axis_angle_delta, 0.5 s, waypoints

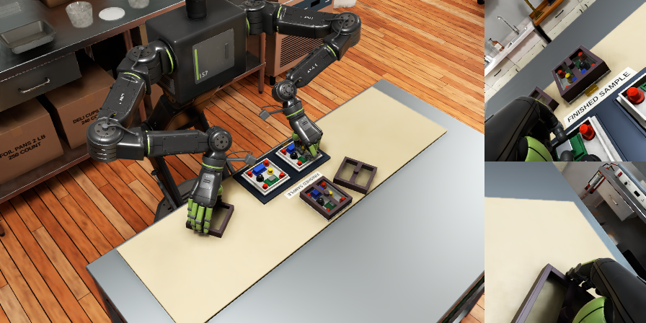R 447 -296 39, 0 0 -100, 50 -87 0, 96, tips 14 -13 123, 21 106 124, 4 106 126, -13 106 122, -28 100 105. L 461 73 37, 13 2 -99, -99 3 -13, 4, tips 18 -33 106, 18 -59 108, 6 -45 64, -10 -43 57, -22 -41 52. Base. Camera 1146 -780 1122, -53 45 -72, 65 76 0

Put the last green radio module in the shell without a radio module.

right position: 0.0 0.0 -0.1; gripper: 8.9; thumb: 0.0 0.7 0.2; index: 0.0 -0.3 0.1; middle: 0.0 -0.2 0.0; ring: 0.0 -0.2 0.1; little: 0.0 0.0 0.0
left position: -0.2 0.2 -0.3; rotation: -0.19 0.98 0.02 6.2; gripper: 0.0; thumb: 0.0 -0.3 -0.2; index: 0.1 0.5 -0.2; middle: 0.0 0.0 0.0; ring: 0.0 0.0 0.0; little: 0.0 0.0 0.0
base: 0.0 0.0 0.0
